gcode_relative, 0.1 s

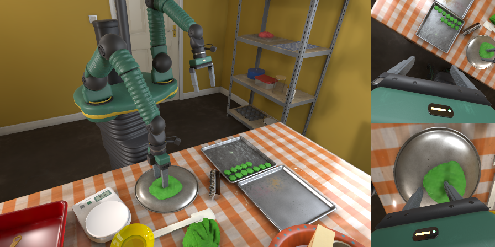R 504 -176 791, 6 -1 -100, 98 -18 6, 65. L 370 224 1060, 29 0 -96, 0 -100 0, 110. Base. Camera 1084 -583 1484, -63 59 -51, 68 73 0

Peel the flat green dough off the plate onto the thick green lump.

T1 G91 G1 X0.0 Y0.0 Z0.0 A0.0 B0.0 C0.0 S64.9
